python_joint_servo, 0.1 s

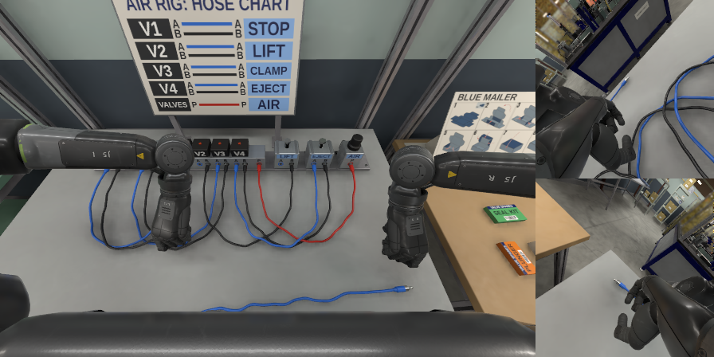R joints 101 65 -124 127 -75 90 48, 219 -305 924, 4 1 -100, -99 -16 -5, 9, tips 17 30 106, 17 65 108, 7 43 74, -10 40 66, -22 39 59. L joints 95 47 -115 121 -69 89 54, 252 222 926, 3 -2 -100, 97 -25 3, 9, tips 18 -29 106, 18 -64 108, 6 -43 74, -10 -40 66, -22 -39 59. Torso joints 343. Base. Head 0 54. Camera 70 -1 1425, 58 0 -82, 0 -100 0
right.servo_j([1.769, 1.136, -2.166, 2.218, -1.302, 1.572, 0.839])
right.gripper.move(0.009)
right.move_thumb(0.017, 0.030, 0.106)
right.move_index(0.017, 0.065, 0.108)
right.move_middle(0.007, 0.043, 0.074)
right.move_ring(-0.010, 0.040, 0.066)
right.move_little(-0.022, 0.039, 0.059)
left.servo_j([1.657, 0.825, -2.010, 2.109, -1.205, 1.551, 0.941])
left.gripper.move(0.009)
left.move_thumb(0.018, -0.029, 0.106)
left.move_index(0.018, -0.064, 0.108)
left.move_middle(0.006, -0.043, 0.074)
left.move_ring(-0.010, -0.040, 0.066)
left.move_little(-0.022, -0.039, 0.059)
torso.move(0.343)
base.move(0.000, 0.000, 0.000)
head.move(-0.001, 0.944)

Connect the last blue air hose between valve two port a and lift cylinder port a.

right.servo_j([1.765, 1.223, -2.183, 2.235, -1.300, 1.579, 0.861])
right.gripper.move(0.010)
right.move_index(0.017, 0.064, 0.108)
right.move_ring(-0.010, 0.041, 0.065)
right.move_little(-0.021, 0.039, 0.059)
left.servo_j([1.648, 0.956, -2.033, 2.172, -1.199, 1.501, 1.047])
left.gripper.move(0.010)
left.move_thumb(0.018, -0.029, 0.107)
left.move_index(0.017, -0.064, 0.108)
left.move_little(-0.021, -0.039, 0.059)
head.move(-0.003, 0.943)
